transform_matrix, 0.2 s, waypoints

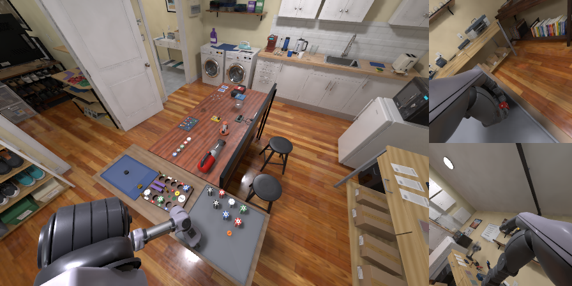R 317 -250 429, 88 0 -47, 47 0 88, 96, tips 15 -12 123, 26 105 124, 5 106 125, -16 106 122, -40 102 103. L 158 236 25, 0 0 -100, -21 98 0, 12, tips 15 -34 124, 22 -60 125, 5 -60 125, -11 -40 63, -27 -38 57. Base. Head 59 48. Camera 200 68 998, 34 57 -75, 86 -51 0
right matrix: 0.002 0.473 0.881 0.317 1.000 -0.001 -0.001 -0.250 0.000 0.881 -0.473 0.429; gripper: 0.096; thumb: 0.015 -0.012 0.123; index: 0.026 0.105 0.124; middle: 0.005 0.106 0.125; ring: -0.016 0.106 0.122; little: -0.040 0.102 0.103
left matrix: -0.978 -0.209 -0.002 0.158 -0.209 0.978 -0.002 0.236 0.002 -0.001 -1.000 0.025; gripper: 0.012; thumb: 0.015 -0.034 0.124; index: 0.022 -0.060 0.125; middle: 0.005 -0.060 0.125; ring: -0.011 -0.040 0.063; little: -0.027 -0.038 0.057
base: 0.000 0.000 0.000
head: 1.034 0.841

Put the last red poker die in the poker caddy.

right matrix: 0.002 0.473 0.881 0.317 1.000 -0.001 -0.001 -0.250 0.001 0.881 -0.473 0.429
left matrix: -0.978 -0.209 -0.002 0.158 -0.209 0.978 -0.002 0.238 0.002 -0.001 -1.000 0.046; gripper: 0.000; thumb: 0.016 -0.043 0.120; index: 0.022 -0.054 0.123; middle: 0.005 -0.054 0.123; ring: -0.011 -0.040 0.060; little: -0.027 -0.038 0.055
head: 1.031 0.841
